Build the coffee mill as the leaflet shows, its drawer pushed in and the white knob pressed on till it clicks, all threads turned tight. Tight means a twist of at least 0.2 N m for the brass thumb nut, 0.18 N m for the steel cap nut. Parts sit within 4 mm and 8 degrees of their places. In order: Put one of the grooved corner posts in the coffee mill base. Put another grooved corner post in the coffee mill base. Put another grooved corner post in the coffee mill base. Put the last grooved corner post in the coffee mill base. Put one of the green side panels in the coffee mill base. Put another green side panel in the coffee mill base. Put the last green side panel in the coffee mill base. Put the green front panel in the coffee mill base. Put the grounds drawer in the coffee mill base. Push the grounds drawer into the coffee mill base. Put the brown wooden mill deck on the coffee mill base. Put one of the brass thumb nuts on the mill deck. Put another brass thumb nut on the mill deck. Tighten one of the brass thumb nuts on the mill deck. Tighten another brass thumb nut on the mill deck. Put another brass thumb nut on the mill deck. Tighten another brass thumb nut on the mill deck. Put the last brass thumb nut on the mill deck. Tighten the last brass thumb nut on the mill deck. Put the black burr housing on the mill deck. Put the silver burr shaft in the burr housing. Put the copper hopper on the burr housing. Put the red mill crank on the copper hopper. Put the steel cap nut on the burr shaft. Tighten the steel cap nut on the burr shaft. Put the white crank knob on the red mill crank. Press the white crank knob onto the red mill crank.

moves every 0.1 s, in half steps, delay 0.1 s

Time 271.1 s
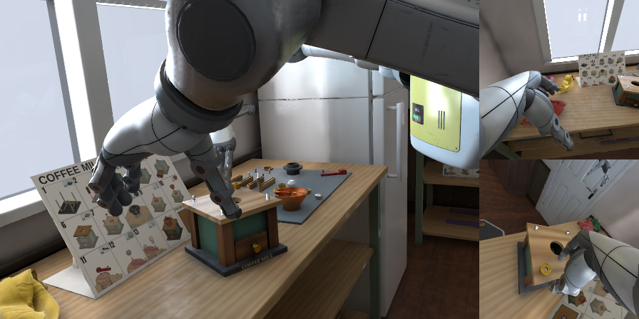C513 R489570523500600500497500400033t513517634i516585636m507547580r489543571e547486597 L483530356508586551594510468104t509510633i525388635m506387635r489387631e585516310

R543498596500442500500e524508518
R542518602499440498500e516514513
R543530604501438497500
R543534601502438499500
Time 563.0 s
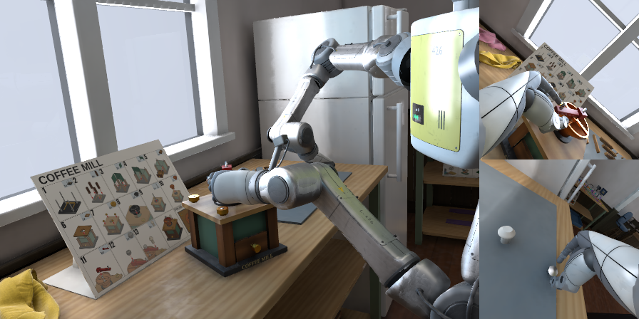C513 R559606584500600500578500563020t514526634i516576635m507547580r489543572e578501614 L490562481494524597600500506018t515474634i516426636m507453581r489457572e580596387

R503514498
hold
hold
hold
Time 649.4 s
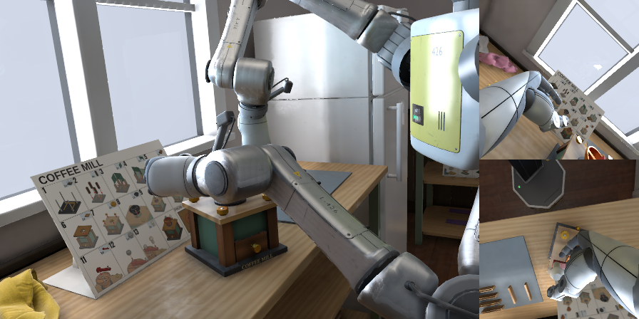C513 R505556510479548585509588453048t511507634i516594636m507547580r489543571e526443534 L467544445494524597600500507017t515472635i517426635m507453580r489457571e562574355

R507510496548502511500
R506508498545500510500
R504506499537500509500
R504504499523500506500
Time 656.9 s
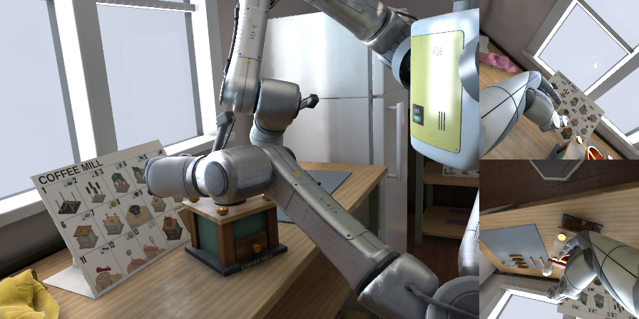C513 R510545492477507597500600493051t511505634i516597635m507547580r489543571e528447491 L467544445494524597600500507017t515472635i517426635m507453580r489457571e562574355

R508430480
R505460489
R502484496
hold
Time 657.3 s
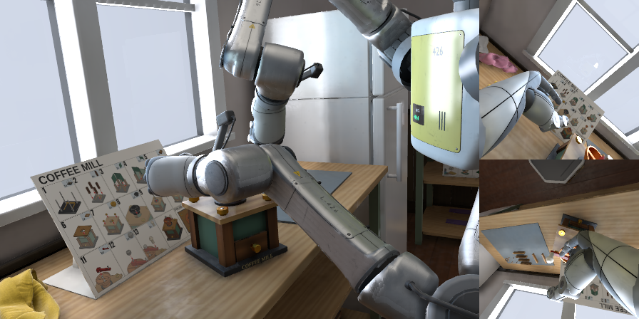C513 R511533488477507597500600492051t511505634i516597635m507547580r489543571e533439493 L467544445494524597600500507017t515472635i517426635m507453580r489457571e562574355

hold
hold
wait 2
R503498505
hold
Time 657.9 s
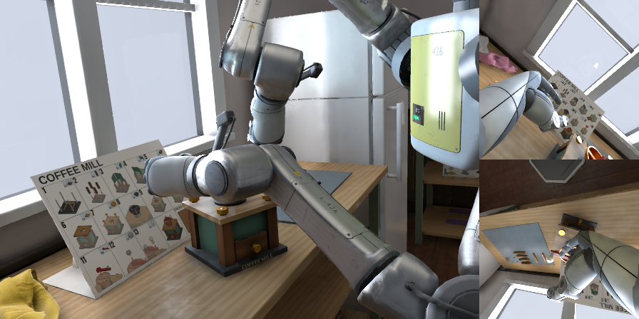C513 R511532488477507597500600493051t511505634i516597635m507547580r489543571e534439492 L467544445494524597600500507017t515472635i517426635m507453580r489457571e562574355

hold
hold
hold
hold
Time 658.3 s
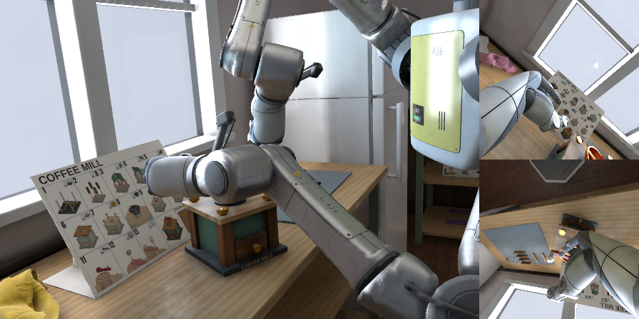C513 R511532488477507597500600493051t511505634i516597635m507547580r489543571e534438493 L467544445494524597600500507017t515472635i517426635m507453580r489457571e562574355

hold
hold
hold
hold
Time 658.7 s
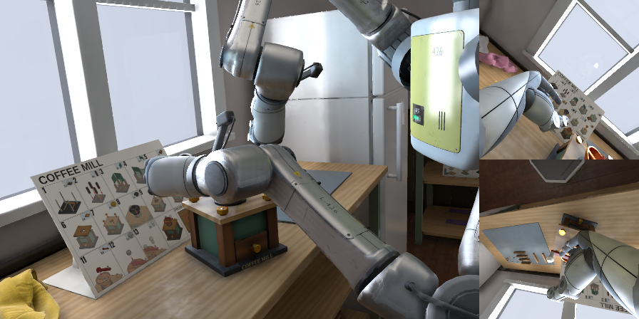C513 R511532488477507597500600493051t511505634i516597635m507547580r489543571e534438493 L467544445494524597600500507017t515472635i517426635m507453580r489457571e562574355

done
